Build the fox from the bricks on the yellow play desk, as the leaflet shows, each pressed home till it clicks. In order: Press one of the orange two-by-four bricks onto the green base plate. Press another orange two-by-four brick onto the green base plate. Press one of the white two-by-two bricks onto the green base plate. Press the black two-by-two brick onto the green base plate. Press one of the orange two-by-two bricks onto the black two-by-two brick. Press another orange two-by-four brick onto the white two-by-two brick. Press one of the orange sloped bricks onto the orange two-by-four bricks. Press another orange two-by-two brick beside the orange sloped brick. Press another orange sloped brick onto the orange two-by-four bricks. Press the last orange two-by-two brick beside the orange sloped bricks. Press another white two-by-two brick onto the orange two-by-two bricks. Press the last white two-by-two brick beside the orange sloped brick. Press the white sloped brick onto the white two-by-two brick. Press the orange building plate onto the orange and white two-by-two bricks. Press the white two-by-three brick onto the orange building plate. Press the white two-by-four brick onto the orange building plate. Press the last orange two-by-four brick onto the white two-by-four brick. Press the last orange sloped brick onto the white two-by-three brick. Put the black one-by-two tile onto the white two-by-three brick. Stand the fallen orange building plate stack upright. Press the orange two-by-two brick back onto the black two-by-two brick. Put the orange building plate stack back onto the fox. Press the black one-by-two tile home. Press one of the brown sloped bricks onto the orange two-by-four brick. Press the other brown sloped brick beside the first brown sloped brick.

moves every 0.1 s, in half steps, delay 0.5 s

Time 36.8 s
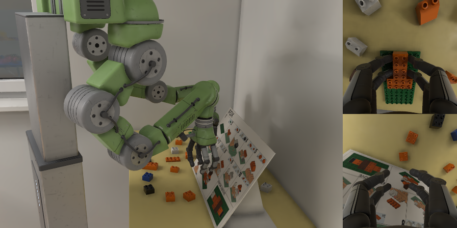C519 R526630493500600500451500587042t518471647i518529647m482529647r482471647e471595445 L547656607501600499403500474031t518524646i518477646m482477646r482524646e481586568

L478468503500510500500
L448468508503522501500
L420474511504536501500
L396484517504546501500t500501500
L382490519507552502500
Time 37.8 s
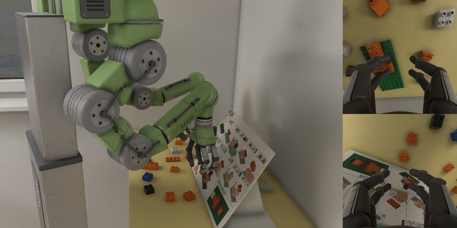C519 R526630493500600500451500587042t518471647i518529647m482529647r482471647e471595445 L527646610501600502400501504042t518529646i518471647m482471647r482529647e467591564

L378498519506554498500
L390506519504548499500
L406516516504540499500
L436528510504528499500
L464534505503516501500
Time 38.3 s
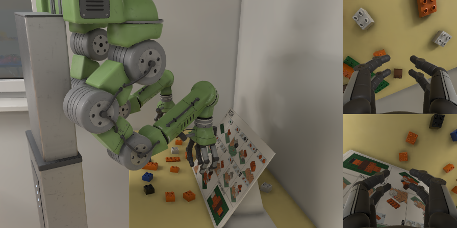C519 R526630493500600500451500587042t518471647i518529647m482529647r482471647e471595445 L494644616505600508415500553042t518529646i518471647m482471647r482529647e444600554

L485528501
L496518499
hold
hold
hold
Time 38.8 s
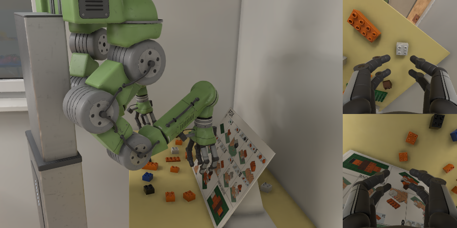C519 R526630493500600500451500587042t518471647i518529647m482529647r482471647e471595445 L470647619511599508440500580042t518529646i518471647m482471647r482529647e433605546

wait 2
L500506500499500498500
L500512500
L499518498
L501522497
L502522499
L500522500t500497500i500503500m500503500r500497500
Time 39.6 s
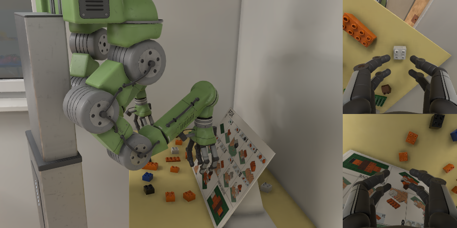C519 R526630493500600500451500587042t518471647i518529647m482529647r482471647e471595445 L469650620510599509441499581042t518529646i518471647m482471647r482529647e433607545

L500518500t500492500i500509500m500509500r500491500
L499514498t500488500i500512500m500512500r500488500
Lt500497500i500505499m500505499r500495499
Lt500488495i500519493m500518493r500482493
Lt500477489i500534483m500531484r500469484
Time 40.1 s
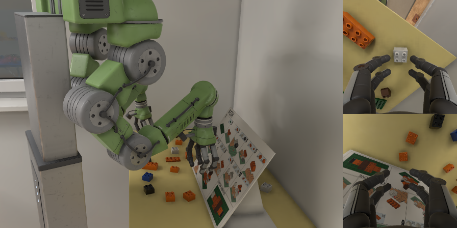C519 R526630493500600500451500587042t518471647i518529647m482529647r482471647e471595445 L469654620511599508441500581042t518529646i518471647m482471647r482529647e432608545

Lt500470485i500541476m500536478r500464478
Lm500524485r500476485
Lt500469485i500543475m500525485r500475485
hold
hold
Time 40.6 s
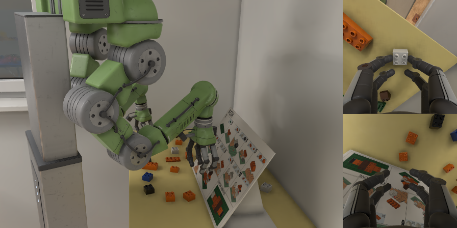C519 R526630493500600500451500587042t518471647i518529647m482529647r482471647e471595445 L469656620511599508441500581027t518522646i518479646m482484645r482516645e432608545

L500498500
L500492500499498498500
L506478500499496498500
L517468501500492500500
L544466507500478500500
L573472510500464500500
L599482514500452500500
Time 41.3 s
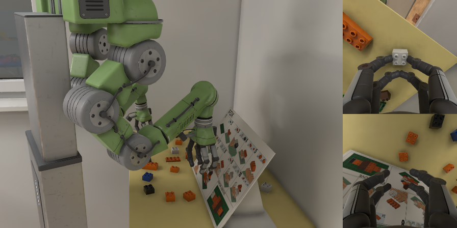C519 R526630493500600500451500587042t518471647i518529647m482529647r482471647e471595445 L469656620511599508441500581025t518520646i518479646m482495641r482505641e432608545

L617492517498444501500
L624496519500440500500
L624498519499438498500
L625498516499438498500
L623496517501440497500
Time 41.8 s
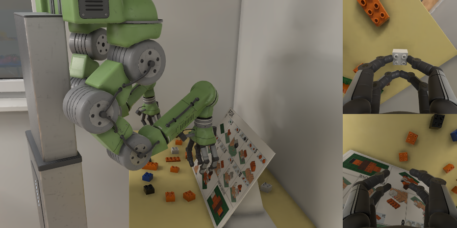C519 R526630493500600500451500587042t518471647i518529647m482529647r482471647e471595445 L481648622509599510425500567025t518520646i518479646m482495641r482505641e436605549

L621496517501440497500
L612500516501444497500
L588506513501456497500
L563512511501468497500
L535512505501482497500
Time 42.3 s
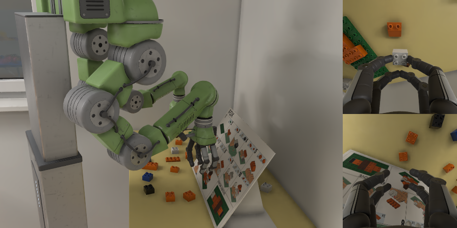C519 R526630493500600500451500587042t518471647i518529647m482529647r482471647e471595445 L515646627501599512401499516025t518520646i518479646m482495641r482505641e456596564

L513508502501492497500
hold
hold
hold
hold
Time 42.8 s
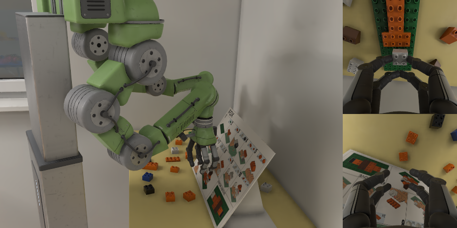C519 R526630493500600500451500587042t518471647i518529647m482529647r482471647e471595445 L539647631496599512403500474025t518520646i518479646m482495641r482505641e480580576

hold
hold
L498502501
hold
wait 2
L500502500
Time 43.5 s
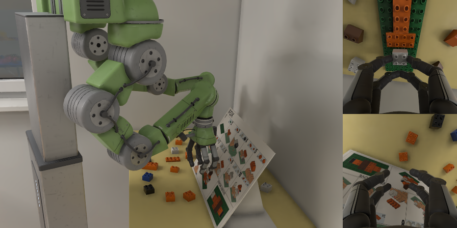C519 R526630493500600500451500587042t518471647i518529647m482529647r482471647e471595445 L540648631497599513404501473025t518520646i518479646m482495641r482505641e481579576

L500504500
L500508500
L500512500500502500500
L500516500
L499518498
L499516498
L501512497
L499510498
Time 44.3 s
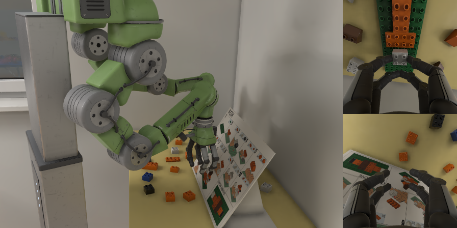C519 R526630493500600500451500587042t518471647i518529647m482529647r482471647e471595445 L540649631497599513404500473025t518520646i518479646m482495641r482505641e481580576

L499508498
L499506498
L502506499
L500510500
L500514500
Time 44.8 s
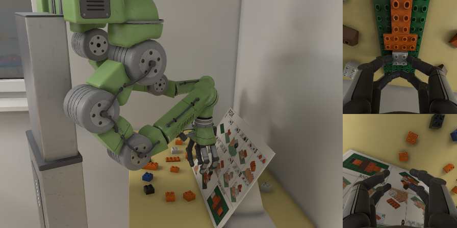C519 R526630493500600500451500587042t518471647i518529647m482529647r482471647e471595445 L540653631497599512404500473025t518520646i518479646m482495641r482505641e481580577

L500516500
L500518500
L500520500
L500520500
hold
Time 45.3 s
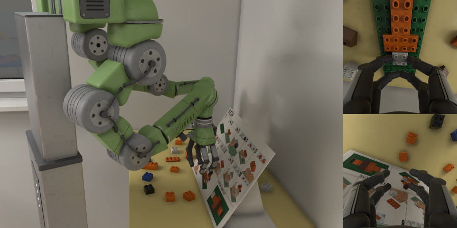C519 R526630493500600500451500587042t518471647i518529647m482529647r482471647e471595445 L540654631497599513404501473025t518520646i518479646m482495641r482505641e482580577

hold
hold
L497516499t500484494i500524491m500514493r500486493
L497512499t500499500i500501500m500501500r500499500
L497510499t500501500i500499500m500499500r500501500
L497506499t500501500i500499500m500499500r500501500
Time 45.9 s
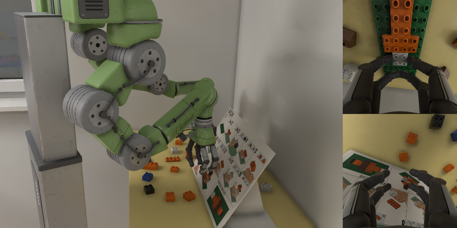C519 R526630493500600500451500587042t518471647i518529647m482529647r482471647e471595445 L540655631497599512404501474024t518520646i518480646m482495641r482505641e482580577

L500500500t500502500i500499500m500499500r500501500e497502499
L500498500t500502500i500499500m500498500r500502500e500500500
Lt500508500i500493500m500486502r500514502e500496500
L499498498i500492500m500483503r500517503
L499496498t500504500i500495500m500484503r500516503
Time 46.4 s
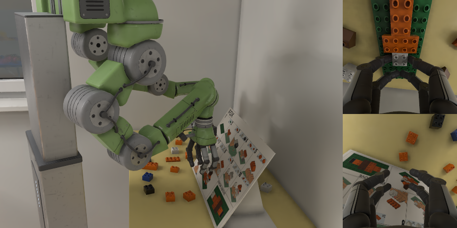C519 R526630493500600500451500587042t518471647i518529647m482529647r482471647e471595445 L540656631497599512404500474029t518522646i518477646m482493642r482507642e482580577

L499492498t500499500i500499500m500490502r500510502
L495480491500502500500t500499501m500494502r500506502
L489470480500506500500
L478470452500516500500
L467480425500524500500m500499500
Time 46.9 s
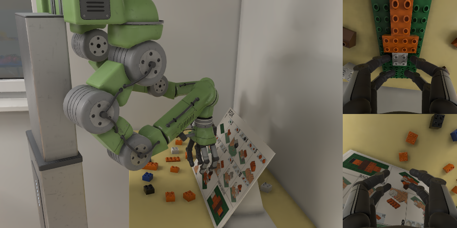C519 R526630493500600500451500587042t518471647i518529647m482529647r482471647e471595445 L540655631497599513404500474041t518529646i518472646m482482644r482518644e482581577

L456490405500530500500
L451498394499534503500e433542429
L449502388499536503500e429538431
L448504386499538503500e428530433
L448504386499538503500
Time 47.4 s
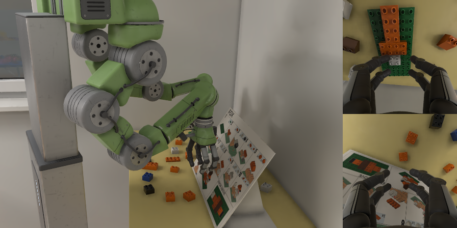C519 R526630493500600500451500587042t518471647i518529647m482529647r482471647e471595445 L537648623498599513402501482043t518529647i518471646m482472647r482529647e477585572

L448504386498538501500
L448504386498538501500
L448506386499536503500
L448506386499536503500
L448504386498538501500
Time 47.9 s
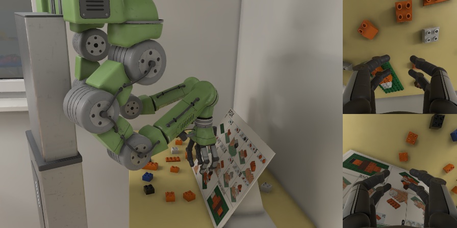C519 R526630493500600500451500587042t518471647i518529647m482529647r482471647e471595445 L524647594503599514401501515043t518529647i518471646m482471646r482529647e457597552

L449504388498538501500
L447506389499538503500
L448506386499538503500e441492507
L448504386498536501500e451492518
L448504386496536501500e462490525
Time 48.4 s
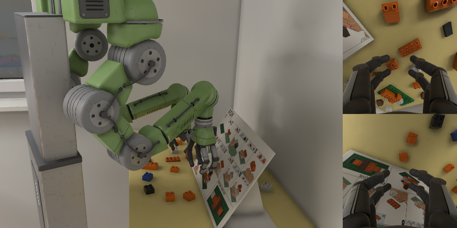C519 R526630493500600500451500587042t518471647i518529647m482529647r482471647e471595445 L511646563507599513412500548043t518529647i518471646m482471646r482529647e435601538

L448506386496538501500e478488530
Re500486500 L450508390498538501500e495500531
L451510396498534501500e509502527
L463514418499526503500e514500518
Re501486502 L472518440499520503500e515500508
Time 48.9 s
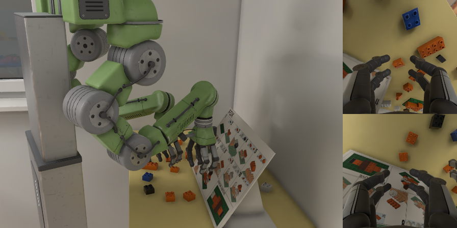C519 R526630493500600500451500587042t518471647i518529647m482529647r482471647e471595445 L497646532511599510434499575043t518529647i518471646m482471646r482529647e416600538

L484518465496512501500
L493514485
hold
hold
L500502500500500500500
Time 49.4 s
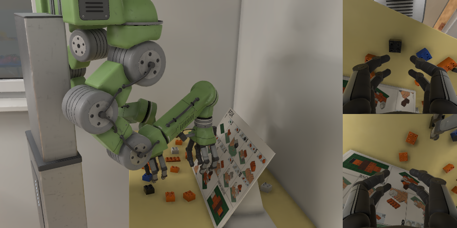C519 R526630493500600500451500587042t518471647i518529647m482529647r482471647e471594445 L485648506513599507459499591043t518529647i518471646m482471646r482529647e415600546

hold
L500504500
hold
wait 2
L500508500
L502512499
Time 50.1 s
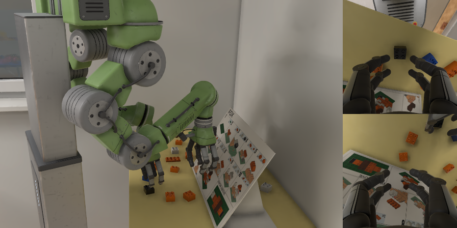C519 R526630493500600500451500587042t518471647i518529647m482529647r482471647e471594445 L484649503513599505462500593043t518529647i518471646m482471646r482529647e416601546

L502518499
L501522502
L500526500
L500524500500502500500t500496500i500502501m500503500r500497500
L500520500t500491500i500508501m500508500r500491500
L500514500t500488500i500512500m500512500r500488500
Lt500494500i500511500m500510500r500495500
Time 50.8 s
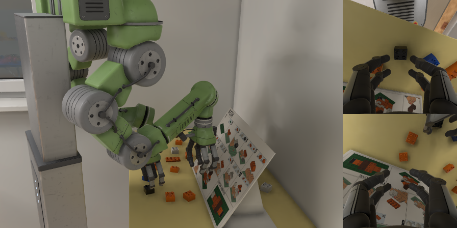C519 R526630493500600500451500587042t518471647i518529647m482529647r482471647e471594445 L484651503513599505462500593043t518529647i518471646m482471646r482529647e416602546

L498506501t500499500i500501500m500505500r500495500
L498506501t500492497i500510496m500507497r500492497
Lt500480492i500526489m500521490r500476489
Lt500471486i500540479m500533481r500465480
Lt500469484i500542476m500529482r500471481
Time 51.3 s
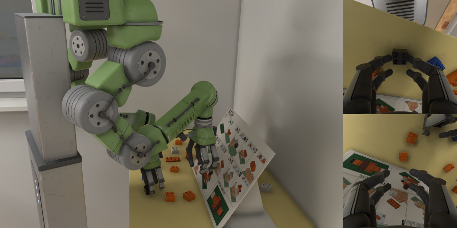C519 R526630493500600500451500587042t518471647i518529647m482529647r482471647e471594445 L485656503513599505463500593029t518521647i518476647m482478647r482521647e416603546

Lt501471485i500542477m500523486r500477486
Lt501472487i500540480m500522488r500479488
Lt500473487i500539480m500521488
Lt500474488i500538481m500520489r500480489
L500502500t500475488i500537482m500518489r500481489
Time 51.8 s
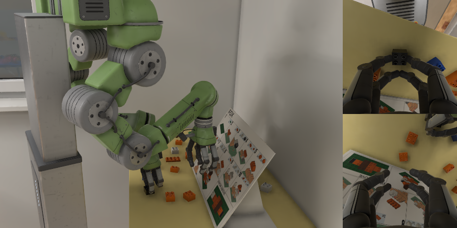C519 R526630493500600500451500587042t518471647i518529647m482529647r482471647e471594445 L484656503513599505463500593025t518519647i518478647m482494641r482505641e415603546

L500498500t500476489i500536483m500518490r500482490
L500492500i500535483m500517490
L502478508500498500500t500476490m500517491r500483491
L508466518500494500500t500473487i500540479m500521487r500479487
L519468544500486500500t500469484i500544474m500526483r500474482
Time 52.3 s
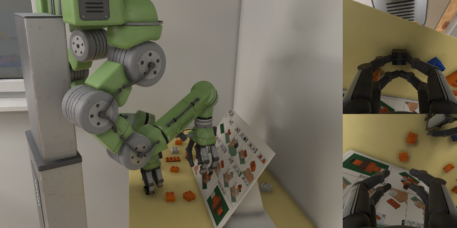C519 R526630493500600500451500587042t518471647i518529647m482529647r482471647e471594445 L484656503513599505463500593025t518519646i518478647m482495642r482505641e415603547

L527476571500476500500i500545474r500473482
L537486595500468500500t500468483i500545473m500527482
L545496612500464500500
L549500619502464499500
L550500621502462499500
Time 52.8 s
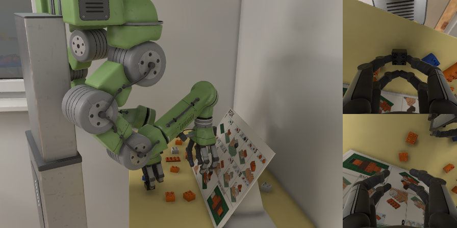C519 R526630493500600500451500587042t518471647i518529647m482529647r482471647e471594445 L485651505513599505461500592025t519519646i518478647m482495642r482505642e415602546

L550500621502462499500
L550502621502462499500
L550502621502462499500
L548500621504462499500
L548500621504462499500
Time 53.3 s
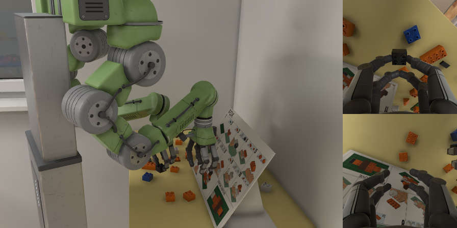C519 R526630493500600500451500587042t518471647i518529647m482529647r482471647e471594445 L496647531510599508437501577025t519518646i518478647m482495641r482504641e414601539

L550500621502462499500
L549500619502462499500
L550498621504462499500
L550498621504462499500
L550498621501460497500
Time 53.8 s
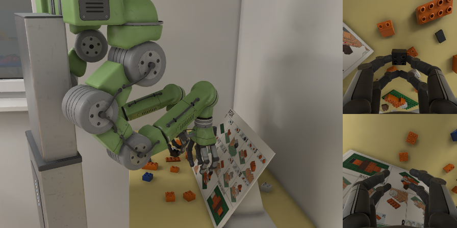C519 R526630493500600500451500587042t518471647i518529647m482529647r482471647e471594445 L509647564507599510414501550025t519518646i518478647m482495641r482504641e432602537

L550498621501462497500
L549498619504462499500
L548500615504462499500
L546502609503466497500
L539506588503474497500
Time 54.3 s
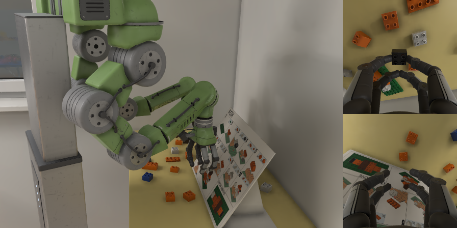C519 R526630493500600500451500587042t518471647i518529647m482529647r482471647e471594445 L522646597502599512401500517025t519518646i518478647m482495641r482504641e454598551

L529510562501480497500
L515510533502488499500
L506506513
Lt500469484i501546473
L501502497501500497500
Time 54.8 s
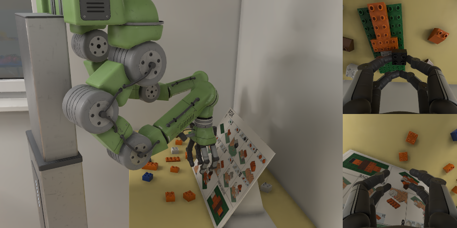C519 R526630493500600500451500587042t518471647i518529647m482529647r482471647e471594445 L534646629497599512402500482025t519518646i518478647m482495641r482504641e475584573

Li501546473
Li501545473
Li501545473
Li501545473
Li501546473
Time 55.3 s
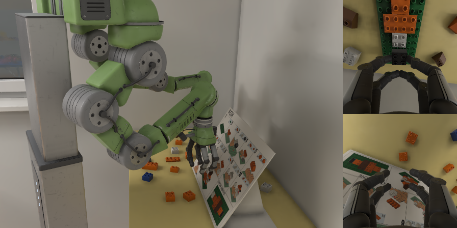C519 R526630493500600500451500587042t518471647i518529647m482529647r482471647e471594445 L537648638496599513404500472025t519518646i518478647m482495641r482504641e481577581

Li501546473
Li502545473
Li502545473
Li502545473
Li502546473
Li502546473
Li502546473
Li502545473
Li502545473
Li502546473
Li502546473
L500502500i502546473
L501504502503502501500i502546473
L501508502i502546473
L501512502503502501500i502546473
L498516501i502546473
L500518500500502500500i502546473
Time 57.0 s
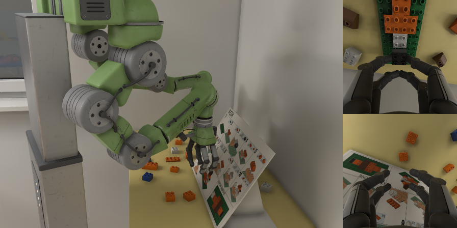C519 R526630493500600500451500587042t518471647i518529647m482529647r482471647e471594445 L538648638497599513404501472025t519519646i518478647m482495641r482504641e481578581

L500514500i502546473
L499512498i502546473
L501510496i502546473
L501508497i502546473
L499508498i502546473
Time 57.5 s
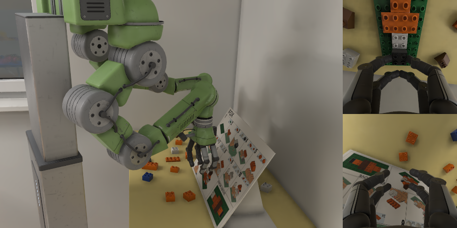C519 R526630493500600500451500587042t518471647i518529647m482529647r482471647e471594445 L538651639496599514404500474025t519519646i518478647m482495641r482504641e482578581

L500506500i502546473
L500508500i502546473
L500512500i502545473
L500514500i502545473
L500518500i502545473
